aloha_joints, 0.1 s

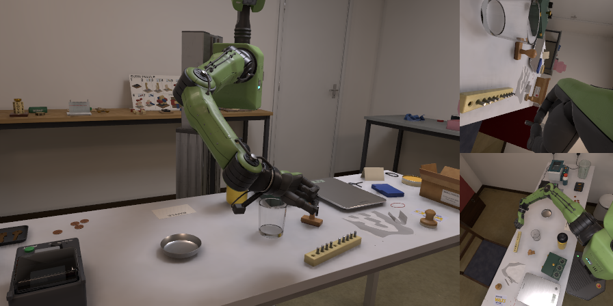R joints -34 79 61 65 -13, 404 -561 883, 89 -2 -45, 2 100 0, 0, tips 18 37 106, 19 54 108, 6 44 67, -10 42 60. Torso joints 668. Base. Camera 403 -1352 1196, -27 93 -24, 96 28 4
[-0.600, 1.383, 1.072, 1.142, -0.219, 0.00, 0.018, 0.037, 0.106, 0.019, 0.054, 0.108, 0.006, 0.044, 0.067, -0.010, 0.042, 0.060, 0.668, 0.000, 0.000, 0.000]

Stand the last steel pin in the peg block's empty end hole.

[-0.596, 1.389, 1.068, 1.153, -0.211, 0.00, 0.018, 0.039, 0.105, 0.020, 0.050, 0.106, 0.006, 0.044, 0.067, -0.010, 0.042, 0.059, 0.640, 0.000, 0.000, 0.000]
